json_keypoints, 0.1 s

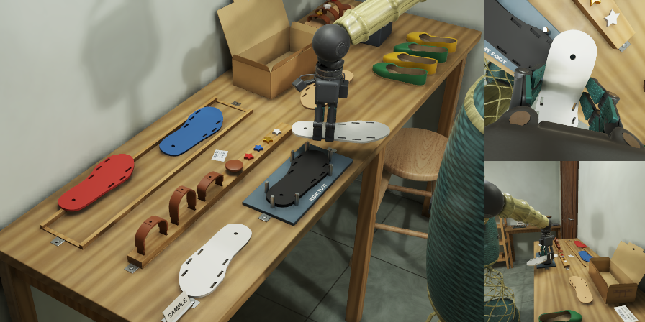R 537 -308 87, 0 -1 -100, 29 -96 0, 73. Base. Camera 41 1175 1080, 36 -73 -58, -90 -44 0
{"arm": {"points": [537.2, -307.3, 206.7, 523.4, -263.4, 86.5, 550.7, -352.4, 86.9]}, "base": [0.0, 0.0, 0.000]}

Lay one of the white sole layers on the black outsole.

{"arm": {"points": [537.9, -273.0, 207.4, 516.7, -237.1, 87.3, 560.8, -309.0, 87.6]}}
